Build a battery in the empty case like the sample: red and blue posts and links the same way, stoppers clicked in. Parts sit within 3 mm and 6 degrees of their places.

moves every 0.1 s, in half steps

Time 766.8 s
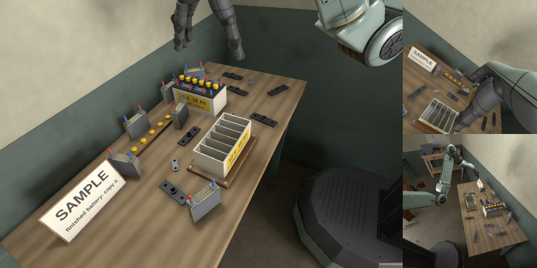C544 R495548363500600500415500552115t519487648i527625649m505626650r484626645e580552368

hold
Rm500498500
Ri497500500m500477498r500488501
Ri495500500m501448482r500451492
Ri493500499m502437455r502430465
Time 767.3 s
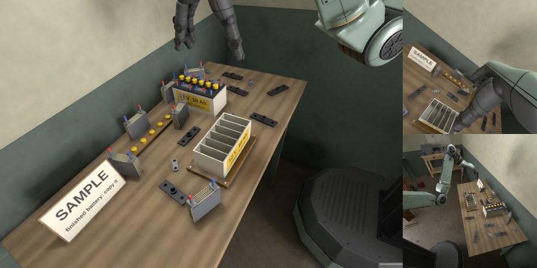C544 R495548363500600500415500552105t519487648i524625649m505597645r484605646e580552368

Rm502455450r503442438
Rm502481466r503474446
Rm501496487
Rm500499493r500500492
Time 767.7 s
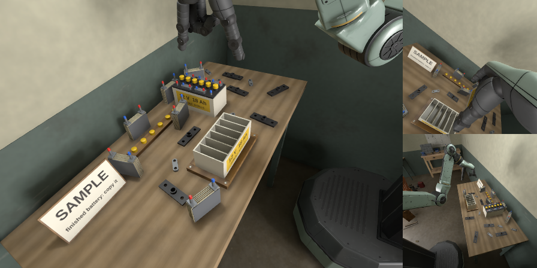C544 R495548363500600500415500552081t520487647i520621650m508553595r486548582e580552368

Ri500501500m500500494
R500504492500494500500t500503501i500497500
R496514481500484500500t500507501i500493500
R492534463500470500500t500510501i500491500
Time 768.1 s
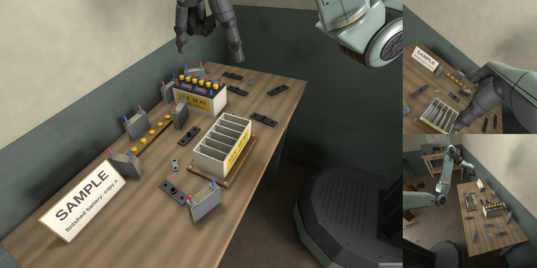C544 R494549361500600500412500547075t520490648i520617650m508553590r486548580e581553368

R490558444500456500500t500511500i500495500
R488580432500448500500t500506500i500495500
R488592426498442502500t500514502i500483501m500500498r500501498
R486598423498440502500t500501500i500499500m500499500r500500499
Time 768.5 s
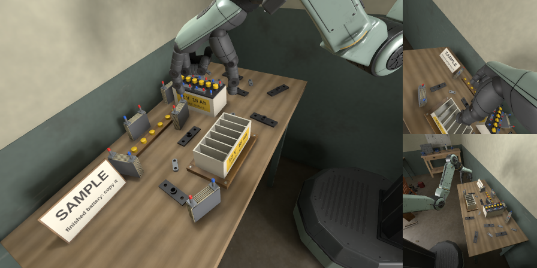C544 R492565347501600501401501511057t520503649i520606650m508553589r486548580e587560368

R486598423498440502500t500507500i500494500m500499500
R486600423498440502500t500497499i500507499m500500501r500500501
R486600423498440502500
R487594428498444502500
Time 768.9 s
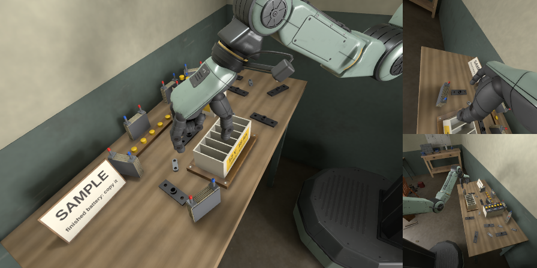C544 R488587331501600501406501466056t520505649i520607650m508552589r486548580e590562369

R490584436498450502500
R492564451498462502500
R495542468498474502500
R498522483498486502500
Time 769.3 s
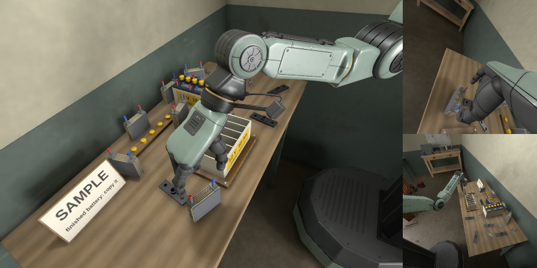C544 R487602320501600501420501440058t520504649i520608650m508552589r486549580e588560367

R499508496
R500502500498500502500
hold
hold
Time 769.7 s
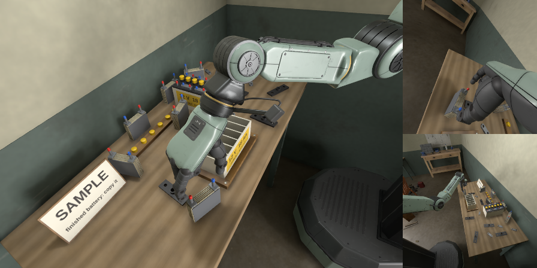C544 R486603319500600500421500439058t520504649i520608650m508552589r486549580e588560368

hold
R498508502
R498518502
R498526502
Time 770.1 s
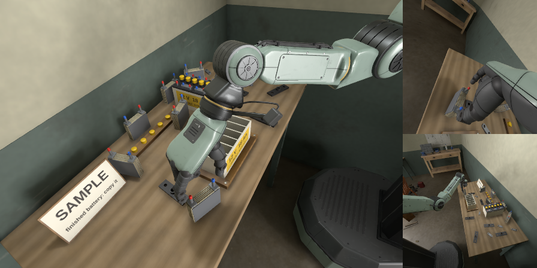C544 R486605319500600500421500439058t520504649i520608650m508552589r486549580e588560368

R498528500
R498522500
R500514500
R500508500
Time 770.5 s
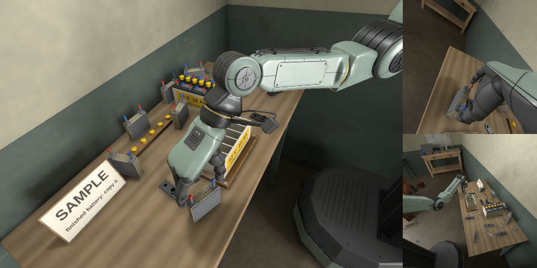C544 R486610319500600500421500439058t520504649i520608650m508552589r486549580e588560368

hold
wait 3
Rt500503500i500496500
Rt500506500i500492500
Rt500509500i500490500
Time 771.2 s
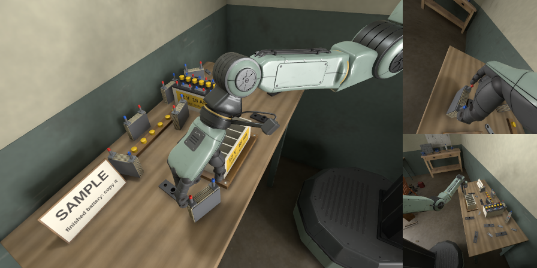C544 R486610319500600500421500439053t520506649i520604650m508552589r486549580e588560368

Rt500510500i500494500
Rt500498500i500495500
Rt500502500i500495500
Rt500512499i501487499m500500497r500500497
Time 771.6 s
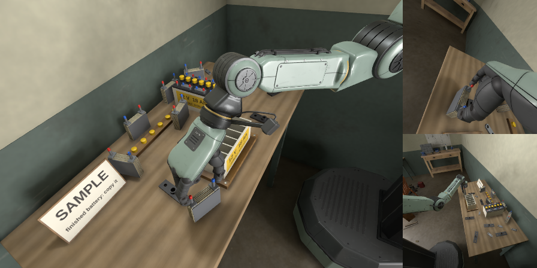C544 R486610319500600500421500439048t520509649i520598650m508552589r486549580e588560368

Rt501522498i502479498m500500496r500500496
Rt501524498i502478497m500500496
Rt501526498i502476497m500500496r500500497
Rt501526497m500500496r500500497
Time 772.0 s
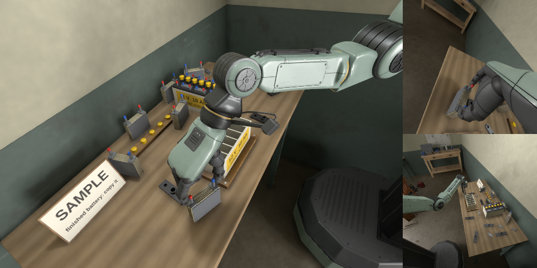C544 R486610319500600500421500439045t520510649i519597650m508552584r486549575e588560368

Rm500500496r500500497
Rm500500496r500501497
Ri503475496m500500496r500501497
hold
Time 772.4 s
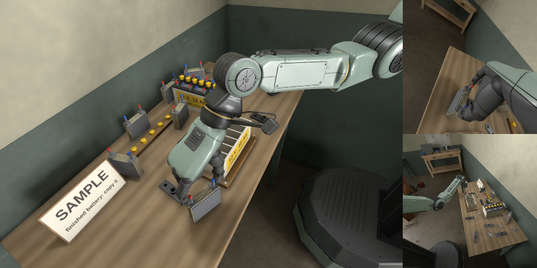C544 R486610319500600500421500439045t520511649i520597650m508553579r486550571e588560368

Rt501525497m500501497r500501497
hold
hold
R500496502r500501498
R500494502
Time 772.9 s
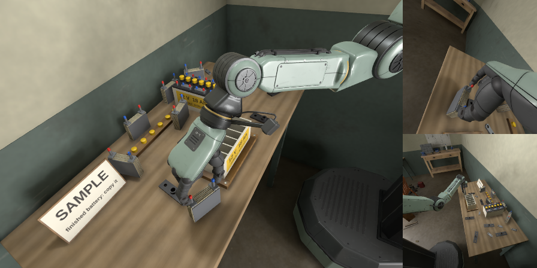C544 R486610319500600500421500439046t520511649i520597650m508554576r486551569e588560368

R500492500
R500484500
R502474500
R502458502500502500500
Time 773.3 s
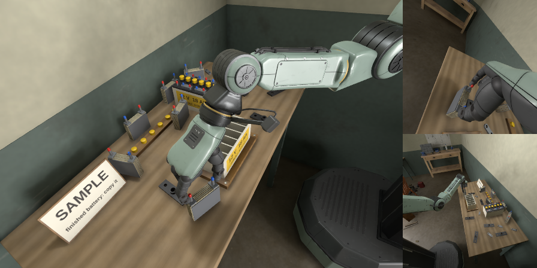C544 R486608319500600500421500439046t520511649i520597650m508554576r486551567e588560368

R504434509500508500500
R505416522500520500500
R512412539502538500500
R516422557502554500500
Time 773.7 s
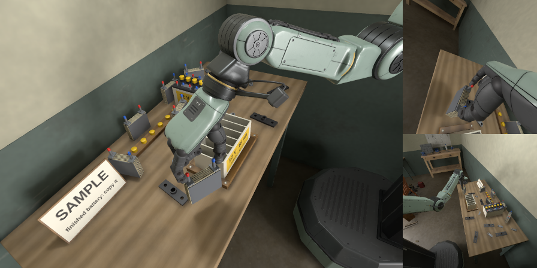C544 R487593324500600500412500452046t520511649i520597650m508554576r486551567e589561368

R518436567500564500500
R519456574500570498500
R520472576502572498500
R519484574502570498500
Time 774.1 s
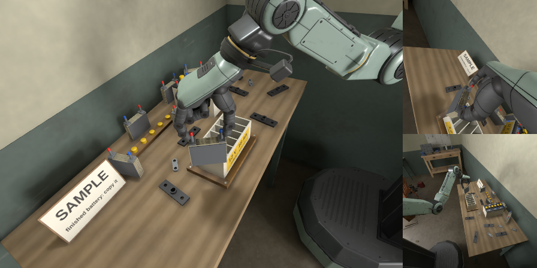C544 R491583339499600499400499501046t520511649i520597650m508554576r486551567e594565369

R517494569502566500500
R517504561502558500500
R513510550502548498500
R509514535502534498500
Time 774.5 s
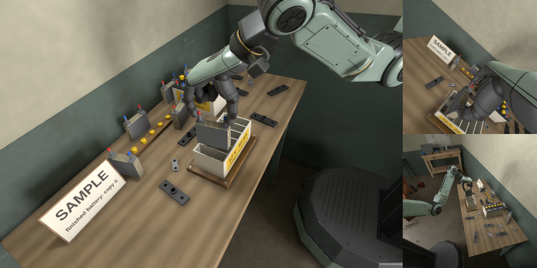C544 R494584353499600499410500543046t520511649i520597650m508554576r486551567e596567369

R505516522502522498500
R506514511502512498500
R503504505
R502498502502500500500
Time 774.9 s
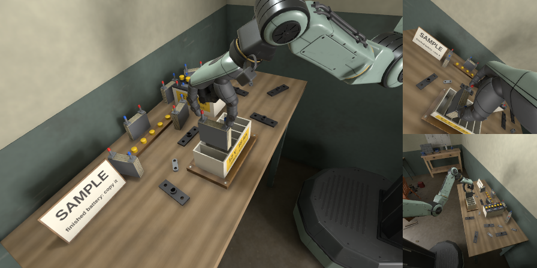C544 R495587356500600500415500553046t520511649i520597650m508554576r486551567e596567369

hold
hold
hold
R502496498
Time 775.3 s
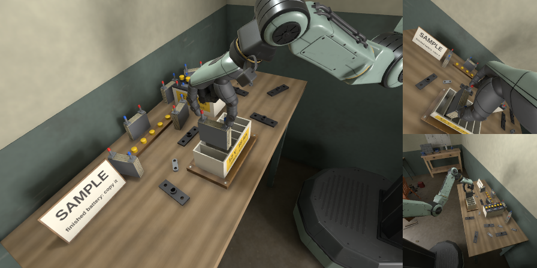C544 R495587356500600501415499552046t520511649i520597650m508554576r486551567e596567369

R502500498498500500500
R504504499498500502500
R504504501
R502504500
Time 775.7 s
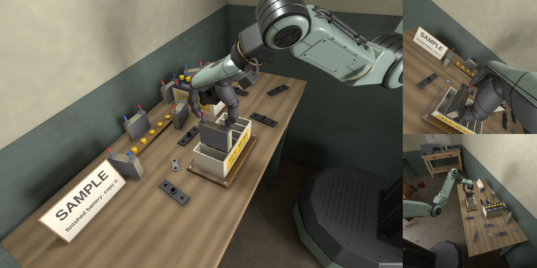C544 R495589356499600500415499552046t520511649i520597650m508554576r486551567e597568369

R502504500
R502506500
R500506500
R500506500
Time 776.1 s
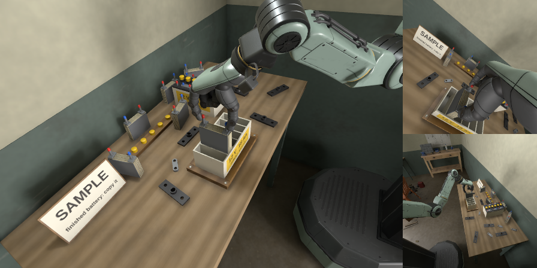C544 R495591356499600500415499552046t520511649i520597650m508554576r486551567e598569369

R502506500
R502506500
R502506500
R502508500
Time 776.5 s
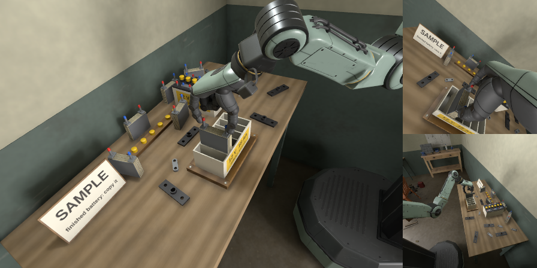C544 R495593356499600500415499552046t520511649i520597650m508554576r486551567e599569370

R502508500
R502506500
R500504500
R500506502
